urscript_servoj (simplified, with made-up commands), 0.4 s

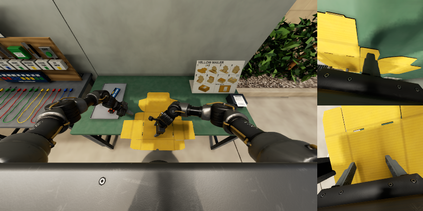R joints 51 11 -92 80 -51 -24 53, 414 22 44, -2 36 -93, 100 2 -1, 78. L joints 54 28 -84 47 -51 21 10, 555 223 44, 0 -59 -81, 100 -5 4, 0. Torso joints 907. Base. Head 0 56. Camera 121 0 810, 56 0 -83, 0 -100 0
right: servoj([0.8916, 0.1923, -1.6114, 1.4004, -0.8975, -0.4116, 0.9248])
right: rq_move(74)
left: servoj([0.9425, 0.4900, -1.4710, 0.8197, -0.8862, 0.3611, 0.1736])
left: rq_move(255)
set_torso([0.907])
set_base([0.000, 0.000, 0.0000])
set_head([-0.0014, 0.9778])

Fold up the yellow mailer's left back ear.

right: servoj([0.8479, 0.1605, -1.6248, 1.3119, -0.8308, -0.3986, 0.8724])
left: servoj([0.9367, 0.4416, -1.4880, 0.6950, -0.8904, 0.4523, 0.1743])
set_base([0.000, 0.000, -0.0002])
